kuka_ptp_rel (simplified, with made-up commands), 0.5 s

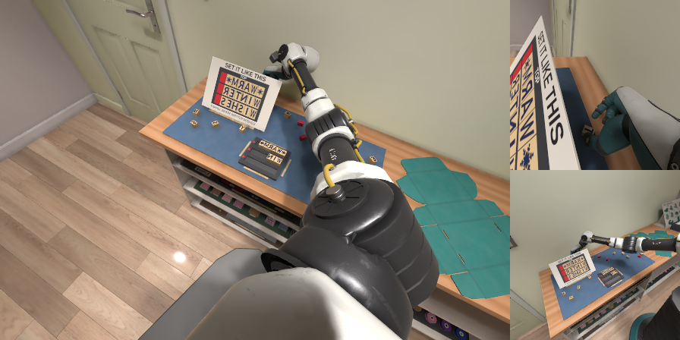R joints 41 54 53 64 -63 0, 538 -640 59, 17 33 -93, 90 -44 1, 16, tips 15 25 124, 15 68 125, 7 44 74, -10 40 66, -21 39 59. Torso joints 267. Base. Head -47 52. Camera 91 -61 567, 34 -45 -83, -73 -68 7

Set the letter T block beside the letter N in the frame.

PTP_REL {A1 -0.16, A2 0.20, A3 -0.24, A4 0.95, A5 0.03, A6 -0.57}
GRIP(15.3)
